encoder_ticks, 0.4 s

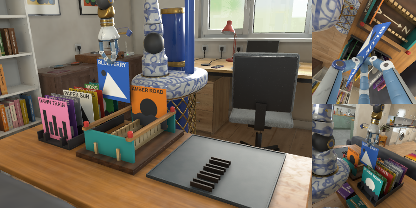R joints -25 1 -28 119 0 63 -2, 384 -19 336, -6 -1 -100, 100 -1 -6, 0, tips 0 -10 147, 6 4 146, -6 4 146. Torso joints 541. Base. Camera 1295 792 502, -80 -52 -30, -53 85 -4
1769,2056,1734,3408,2044,2765,2021,0,0,-10,147,6,4,146,-6,4,146,541,0,0,2048

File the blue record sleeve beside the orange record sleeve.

1682,2079,1833,3382,2069,2769,2195,0,0,1,141,-6,-4,138,6,-3,138,541,0,0,2048
